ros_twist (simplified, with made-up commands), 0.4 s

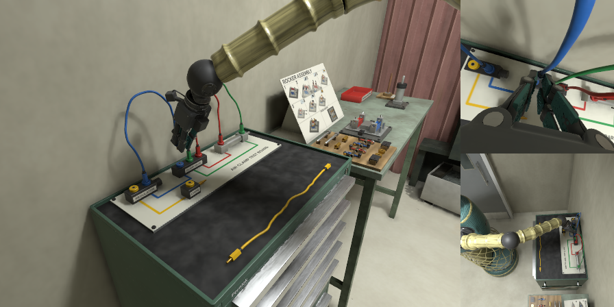R 1002 -148 128, 51 -4 -86, -8 -100 0, 12. Base. Camera 427 380 486, 53 -71 -47, -81 -59 -3

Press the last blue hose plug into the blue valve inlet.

twist: {linear: {x: -0.003, y: 0.000, z: -0.092}, angular: {x: 0.00, y: 0.00, z: 0.00}}
gripper: {position: 0.000}
cmd_vel: {linear: {x: 0.000, y: 0.000}, angular: {z: 0.000}}
